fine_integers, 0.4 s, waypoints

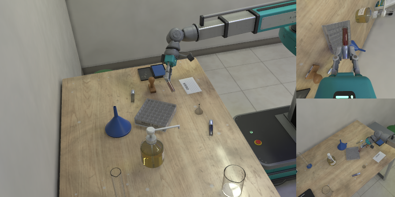R 838 210 150, 36 69 -63, 41 49 77, 16. Camera 1092 1304 958, -11 -77 -63, -98 20 -6
83761,21005,15037,8245,25843,12729,1580

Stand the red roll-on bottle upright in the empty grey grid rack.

86728,23174,14145,3918,24949,9295,0
